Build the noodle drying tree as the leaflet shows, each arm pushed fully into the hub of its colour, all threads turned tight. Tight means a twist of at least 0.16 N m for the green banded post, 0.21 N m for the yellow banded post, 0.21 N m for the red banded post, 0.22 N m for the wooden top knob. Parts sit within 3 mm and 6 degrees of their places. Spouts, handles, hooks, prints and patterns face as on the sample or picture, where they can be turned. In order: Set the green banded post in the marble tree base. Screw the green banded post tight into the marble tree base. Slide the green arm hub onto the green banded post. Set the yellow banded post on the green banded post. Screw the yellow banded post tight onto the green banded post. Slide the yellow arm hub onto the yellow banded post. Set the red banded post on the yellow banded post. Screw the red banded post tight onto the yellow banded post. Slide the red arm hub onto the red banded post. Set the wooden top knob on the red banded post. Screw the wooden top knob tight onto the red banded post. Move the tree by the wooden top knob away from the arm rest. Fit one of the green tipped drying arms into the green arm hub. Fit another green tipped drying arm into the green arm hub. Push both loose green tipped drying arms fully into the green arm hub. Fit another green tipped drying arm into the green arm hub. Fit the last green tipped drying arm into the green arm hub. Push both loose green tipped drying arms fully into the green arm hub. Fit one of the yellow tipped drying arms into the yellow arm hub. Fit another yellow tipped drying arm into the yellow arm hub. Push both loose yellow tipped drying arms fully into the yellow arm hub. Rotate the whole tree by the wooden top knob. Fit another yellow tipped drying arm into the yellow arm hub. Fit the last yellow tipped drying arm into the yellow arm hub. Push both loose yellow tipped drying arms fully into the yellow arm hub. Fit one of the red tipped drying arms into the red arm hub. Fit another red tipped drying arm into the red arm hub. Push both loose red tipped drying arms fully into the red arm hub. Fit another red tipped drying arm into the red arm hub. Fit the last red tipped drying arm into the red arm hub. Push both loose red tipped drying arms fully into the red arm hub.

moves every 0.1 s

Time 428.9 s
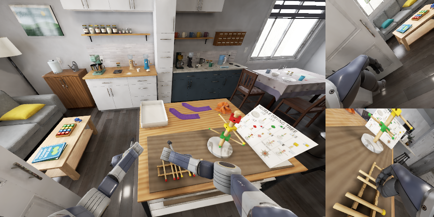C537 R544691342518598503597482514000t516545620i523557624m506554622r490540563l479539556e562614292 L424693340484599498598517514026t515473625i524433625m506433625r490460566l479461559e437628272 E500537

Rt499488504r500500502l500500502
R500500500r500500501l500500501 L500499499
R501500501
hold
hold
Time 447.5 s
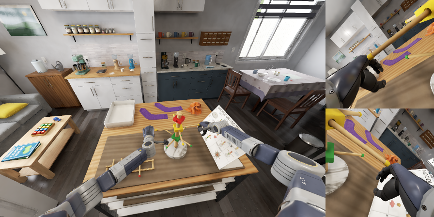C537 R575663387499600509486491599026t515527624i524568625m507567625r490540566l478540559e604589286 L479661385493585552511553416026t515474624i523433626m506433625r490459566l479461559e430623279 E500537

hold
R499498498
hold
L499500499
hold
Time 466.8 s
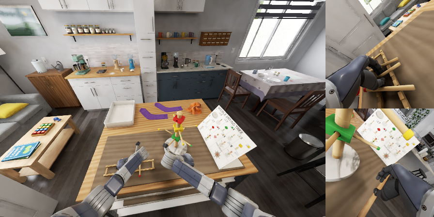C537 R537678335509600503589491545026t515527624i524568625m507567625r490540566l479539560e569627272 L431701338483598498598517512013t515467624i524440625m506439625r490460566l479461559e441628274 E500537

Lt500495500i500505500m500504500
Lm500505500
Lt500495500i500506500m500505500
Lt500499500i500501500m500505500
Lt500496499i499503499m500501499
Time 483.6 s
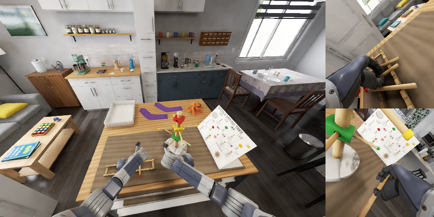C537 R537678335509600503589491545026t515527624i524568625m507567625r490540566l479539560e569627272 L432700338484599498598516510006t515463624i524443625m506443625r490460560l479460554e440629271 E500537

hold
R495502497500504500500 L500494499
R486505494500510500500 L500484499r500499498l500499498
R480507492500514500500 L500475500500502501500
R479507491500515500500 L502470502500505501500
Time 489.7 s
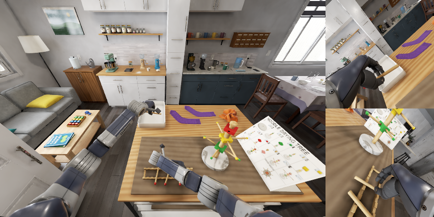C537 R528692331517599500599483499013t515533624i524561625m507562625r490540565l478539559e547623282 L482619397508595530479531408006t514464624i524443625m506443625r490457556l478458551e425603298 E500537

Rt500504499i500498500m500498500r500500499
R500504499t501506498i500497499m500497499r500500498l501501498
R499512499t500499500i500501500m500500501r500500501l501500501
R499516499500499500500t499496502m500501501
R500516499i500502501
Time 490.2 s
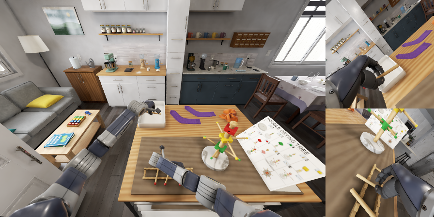C537 R528696331517598500598483500010t515535623i524560625m506560625r490540565l479539559e545623282 L482619397508595530479531407006t514464624i524443625m506443625r490457556l478458551e426603297 E500537

R501512499t500497501
R501505499
hold
Lt502490497m500506497
Rt500505500i500495500m500495500
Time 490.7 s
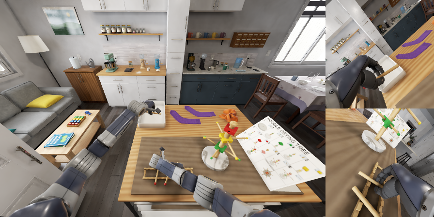C537 R528700331517599500599483501013t515533624i523561625m506561625r490540566l479539560e543622282 L482619397508595530479531408006t514464624i524443625m506443625r490457556l478458551e426603297 E500537

R500500499
Rt500505500i500495500m500495500
Rt500501499i500499499m500499499
Rt500506498i499497499m500497498r500500499l500500499
Rt501510496i499496498m500495497r500500497l500500497
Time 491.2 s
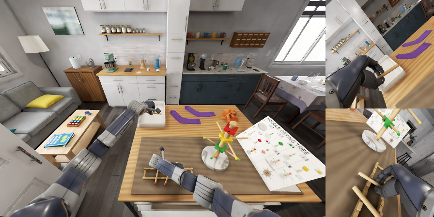C537 R528700331517599500599483501007t515535624i524557625m506557625r490540566l479539560e543622282 L482619397508595530479531407006t515464624i524443625m507443625r490457556l478458551e426603298 E500537

Rt501512496i499495498
Rr500500497l501500497
Rm499495498r500500497l501501497
hold
Rr500500497l500500498
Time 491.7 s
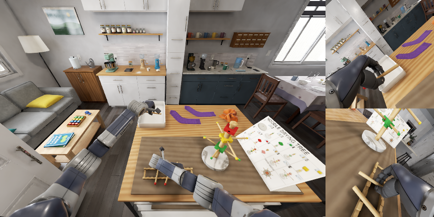C537 R528700331517599500599483501006t515536624i524557625m506557625r490540561l479540555e543622282 L482619397508595530479531407006t515464624i524443625m507443625r490457556l478458551e426603298 E500537

Rr500500497l500500498
hold
hold
R501488498r500501498l500501498 L492499498
R500478498 L484499498
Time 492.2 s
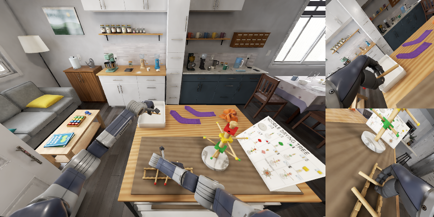C537 R528698331517599500599483501006t515536624i524557625m506557625r491540558l479540552e544623282 L480619397508595530479531407006t515464624i524443625m507443625r490457556l478458551e425603297 E500537

R496476498500495500500 L477499497
R490479499500489500500r499502499l500501499 L473499497
R480481499500481500500e507501500 L475500497
R472483498500473500500e506500500 L482500497
R470484497501470500500e506501499 L491500498
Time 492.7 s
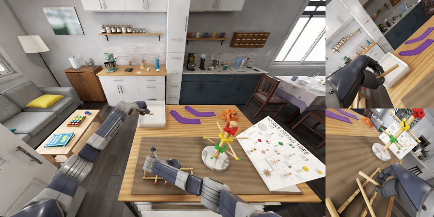C537 R518686331516599506593483534006t515536624i524557625m506557625r490542556l478542551e550624281 L467619396508595531479532408006t515464624i524443625m507443625r490457556l478458551e419605293 E500537

R471485498501471500500
R477487499500476500500
R485490499500483500500
R492495499500491500500
hold
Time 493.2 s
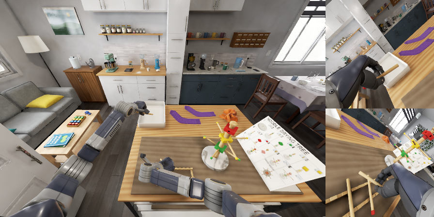C537 R508681331514598511577483562006t515536624i524557625m506557625r490542556l478542551e552624280 L467620396508595530479531408006t515464624i524443625m507443625r490457556l478458551e418605293 E500537

hold
hold
B500500497
B500500487
Lt500490497m499505498 B501500474
B501499460
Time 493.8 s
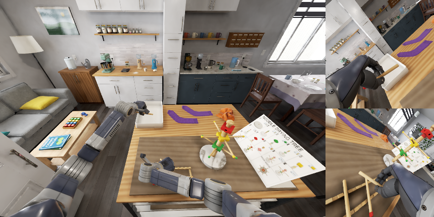C537 R508681331514598511577482562006t515536624i524557625m506557625r490542556l478542551e553624281 L467619396508595531479532408006t515464624i524443625m506443625r490457556l478458551e419605293 E500537

R502500499 B501499449
L503499499 B501499440
B501499433
B501499429
B501499427
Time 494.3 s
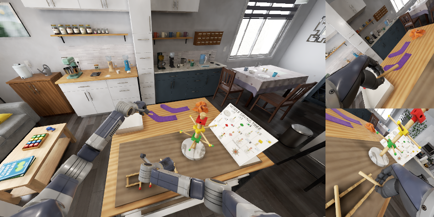C537 R508681331514598511577483561006t515536624i524557625m506557625r490542556l478542551e552624280 L467620396508595530479531407006t514464624i524443625m506443625r490457556l478458551e418605292 E500537

B501499428
B501499433
B501499440
B501499449
B501500459
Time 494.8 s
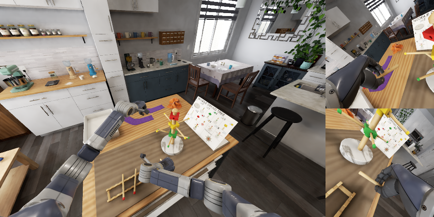C537 R508681331514599511577483562006t515536624i524557625m506557625r490542556l478542551e552624280 L467620396508595530479531407006t514464624i524443625m506443625r490457556l478458551e418605292 E500537

B501500472
B501500486
hold
hold
hold
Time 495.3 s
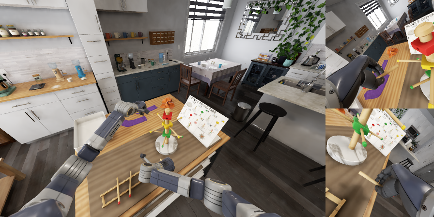C537 R508681331514599511577483562006t515536624i524557625m506557625r490542556l478542551e552624280 L467620396508595530479531407006t514464624i524443625m506443625r490457556l478458551e418605293 E500537

hold
hold
R503499499 L503499499499500500500
R513496502501498499500 L511499500495500502500
R524492505501497499500 L520498501490500504500
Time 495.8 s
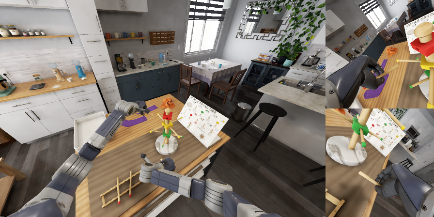C537 R509681331514598511577482562006t515536624i524557625m506557625r490542556l478542551e554625279 L468620396507595529479530407006t514464624i524443625m506443625r490457556l478458551e420603295 E500537

R536486510502495498500 L527497501487501505500
R545480514503493497500e539502488 L530497501487501504500
R546475518504491497500e541498489 L526498499491500503500
R542470522505490497500e538494492 L519498496496500502500
R536465525505490496500e534489498 L509498496
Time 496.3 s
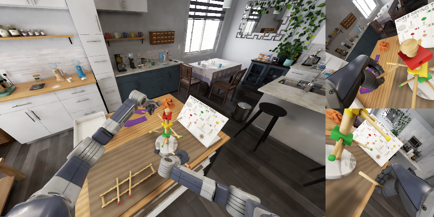C537 R531669341516597519565475571006t515536624i524557625m506557625r490542556l478542551e574625273 L481619396501600509476509403006t514464624i524443625m506443625r490457556l478458551e429593304 E500537

R531462528505490496500e531485503
R527459531506489496500e529482507
R525457533506488496500e528480509
R524456534506488496500e526478509 L500500499
R525456534507489496500e525477508
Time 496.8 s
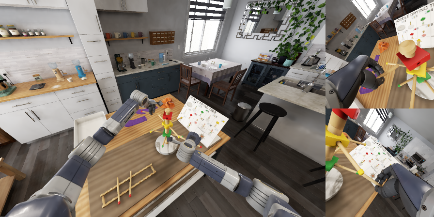C537 R547646359518593533546463580006t515536624i524557625m506557625r490542556l478542551e591615276 L482619396501600509476509403006t514464624i524443625m506443625r490457556l478458551e430593305 E500537

R524456533507488496500e524475506
R520456532506488496500e522475506
R505460529506489497500e513477512
R488467524506490498500e503482517
R472475518505491498500e492487521
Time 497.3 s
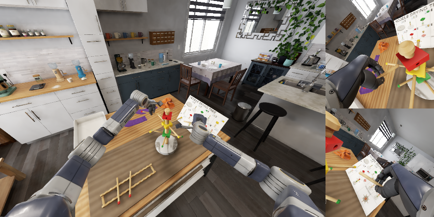C537 R552624377515587547526451583006t515536624i524557625m506557625r490542556l478542551e599603281 L482619396500600509476509403006t514464624i524443625m506443625r490457556l478458551e430593305 E500537

R464482513504492499500e485491522
R467489508503495499500e484495519
R476495504e486498514
R488498501501500500500e491499508
R497499499
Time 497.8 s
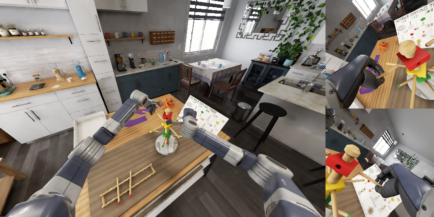C537 R538619382513585551519447583006t515536624i524557625m506557625r490542556l478542551e593600290 L482619395501600509476509403006t514464624i524443625m506443625r490457556l478458551e430593305 E500537

hold
hold
R497500499501499500500 L502499497499500499500
R493500500 L505499497499499498500
R492500501 L506499497500499498500
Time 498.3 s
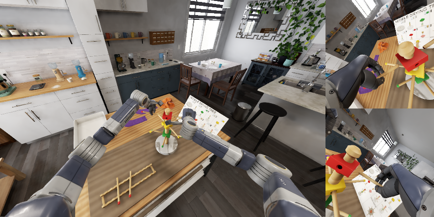C537 R537619382513585552518447583006t515536624i524557625m506557625r490542556l478542551e592600290 L483619395502600508477508403006t514464624i524443625m506443625r490457556l478458551e431593305 E500537

R492499500500500499500 L505500497500500498500
R493499500 L505499497
R494499500 L505499497
R494499500 L505499497
R495499500 L505499497
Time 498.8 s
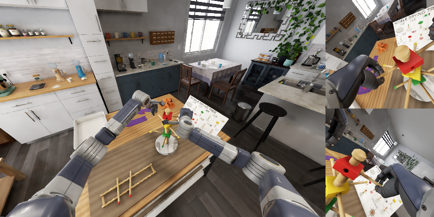C537 R533619383513585552518447583006t515536624i524557625m506557625r490542556l478542551e589600292 L486619394504600508477509403006t514464624i524443625m506443625r490457556l478458551e432593305 E500537

R496499499
L502499498
hold
hold
R499499498t501505499i500497499m500497499 L501499498t501495499i500502500m500503499
R500499498t501500500i500499500m500499500 L500499498t501500500i500500501m500501500
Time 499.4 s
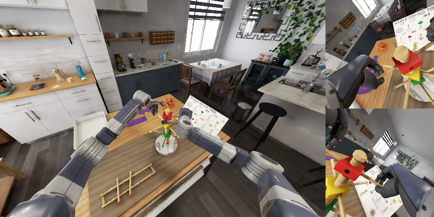C537 R533619383514584552518446583006t514536624i524557625m506557625r490542556l478542551e588600293 L486619394503600508477508403006t513464624i524443626m506443625r490457556l478458551e432593305 E500537

Rt500499500i500502500m500502500 L499499498t500501500i500498500m500498500
R502499497t500498500i500503500m500503500 L498498499t500503500i500497500m500497500
R507493493t500497500i500504500m500504500 L493493500t500503500i500496499m500496500
R513488489t500492500i500508500m500508500r500499502l500499501e513495494 L486487500t501508500i500492500m500492500r500501502l500501501
R522489487r500497503l501498505e519496489 L480487501m500493500r500500504l501502505
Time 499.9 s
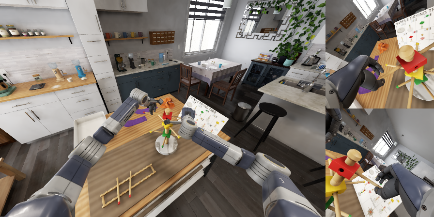C537 R537616380513584552518446583019t515530624i524564625m506564625r490542557l478541551e592599291 L482616395504600508477509403019t514470624i524436625m506436625r490458557l478459551e430593305 E500537

R530493487m500505500r500499506l500499504e523499482 L475491503t501505500i500495500r500501505l500501504
R537497488m500502500r500499504l501498504e525501476 L467496505r500501503l501502504
R541499490r500500503l500499504e525501472 L463498507r500503504l501501504
R537506495r500500502l501499504e520502474 L461501508l501501504
R529513500r500500502 L463504507r500501503l500499503
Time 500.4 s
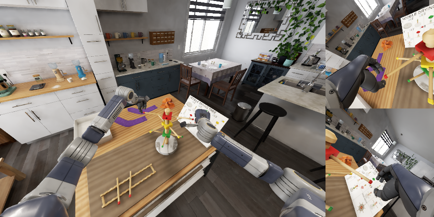C537 R557617376513584552518446583025t514527624i524567625m506567625r490540563l479539558e604600278 L463615399504600508477509403026t514474624i524433625m506433625r490460564l479461558e423591303 E500537

R517524509500500501500r500500502 L472512505t501500500r500500502l500500502
R507533516r500500502 L484522503
R503537520r500500502l500500501e489510505 L493532501500499501500r500500502
R502537520500500501500e488508508 L500538500e503513495
R502532517e488508507 L503540499e504513495
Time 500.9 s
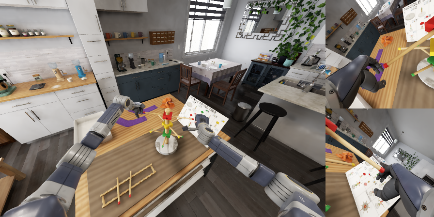C537 R561635386512585551518447583025t514527624i524567625m506567625r490540566l479539560e602605276 L458630401503600508478508403026t515474624i524433625m506433625r490460566l478461560e422596300 E500537

R502524512e489507506 L503538498e506512495
R501512505e493503504 L502531498
L502523498
L501512498
hold
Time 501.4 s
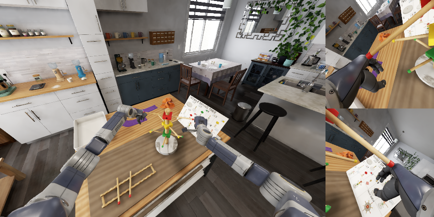C537 R561640389511585552519447583025t514527624i524567625m506567625r490540566l479539560e599607277 L459644401503600508478508403026t515474624i524433625m506433625r490460566l478461560e424601298 E500537

hold
hold
hold
L499499498
R499499499 L499498498
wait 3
R495498499 L504500497501499501500
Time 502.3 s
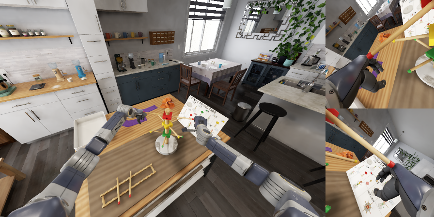C537 R561640389512585552519447583025t514527624i524567625m506567625r490540566l479539560e599607277 L459643401503600508478508403026t515474624i524433625m506433625r490460566l478461560e424601298 E500537

R491498499 L508500495
R491499499 L509500495
R493499499 L508500496
R493499500 L507501497
R491499500500500500500 L508500497
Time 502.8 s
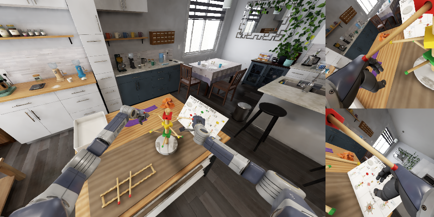C537 R557640389511585552519447583025t514527624i524567625m506567625r490540566l479539560e597607279 L462644400502600508479509403026t515474624i524433625m506433625r490460566l478461560e425603297 E500537

R490500500 L510499497
R489500500 L511499496
R487499500 L512499496
R487499499 L514499496
R487499499 L515498496
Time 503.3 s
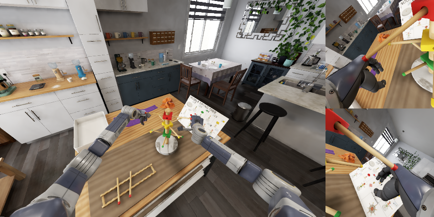C537 R555640390510585552520447583025t514527624i524567625m506567625r490540566l479539560e596608280 L465644399505600508480509402026t515474624i524433625m506433625r490460566l478461560e426603297 E500537

R488499500 L515498496
R488500500 L515498496
R488500499e493496511 L515498496
R488500498
L511499497
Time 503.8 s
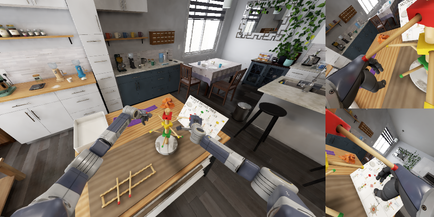C537 R553640391509585552521447582025t514527624i524567625m506567625r490540566l479539560e594607281 L467644399506600508480509402026t515474624i524433625m506433625r490460566l478461560e427603297 E500537

hold
hold
R499499496 L500497499
R509498493 L489495501
R517495488499500496500 L478489502501499505500
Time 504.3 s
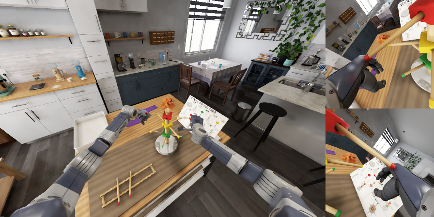C537 R554640390509585552519447583025t514527624i524567625m506567625r490540566l479539560e596608279 L466643399505600508479509403026t515474624i524433625m506433625r490460566l478461560e426603297 E500537

R520491481500498497500e519495483 L471485502501497504500
R520483470500494498500e528491473 L468488500501495502500
R520475461500491499500e534487464 L467495498500493501500
R520472456500489500500e537480458 L472505498500493501500
R519471454500488500500e537471456 L480512498500495500500
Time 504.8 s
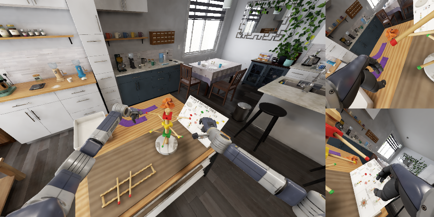C537 R566628371503584554505446584025t514527624i524567625m506567625r490540566l479539560e612602262 L448641400501600509489509401026t515474624i524433625m506433625r490460566l478461560e420602296 E500537

R519472456499488500500 L490510499
R517475460499489500500
R513481469500492500500
R509486478500494500500
R504492488
